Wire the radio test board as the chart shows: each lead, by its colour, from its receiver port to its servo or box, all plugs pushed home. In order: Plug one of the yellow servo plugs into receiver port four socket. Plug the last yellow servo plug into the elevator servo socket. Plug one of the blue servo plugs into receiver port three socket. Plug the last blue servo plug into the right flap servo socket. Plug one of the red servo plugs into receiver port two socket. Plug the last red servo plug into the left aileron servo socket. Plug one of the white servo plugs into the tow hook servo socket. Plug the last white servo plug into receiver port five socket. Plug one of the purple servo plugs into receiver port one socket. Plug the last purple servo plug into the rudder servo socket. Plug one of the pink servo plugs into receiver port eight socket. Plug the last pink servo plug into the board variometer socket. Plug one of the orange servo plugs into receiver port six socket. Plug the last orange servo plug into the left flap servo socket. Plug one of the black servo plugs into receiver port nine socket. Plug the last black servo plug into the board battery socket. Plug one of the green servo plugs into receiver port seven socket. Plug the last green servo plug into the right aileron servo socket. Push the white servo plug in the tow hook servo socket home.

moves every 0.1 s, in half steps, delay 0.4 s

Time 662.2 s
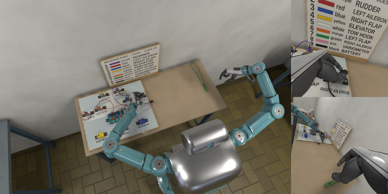C564 R638778417472595486415482550015t515526624i515568626m507544574e697768354 L492823411564557552563500423004t517466625i516438626m506456565e450781302

hold
L499504502
L499506502
L500506500
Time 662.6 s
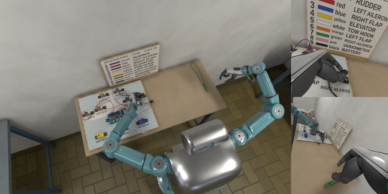C564 R638778417472595486415482550015t515526624i515568626m507544574e697768354 L492825411564557552563500423004t516466625i516438626m506456567e450782302

L500508500
hold
hold
hold
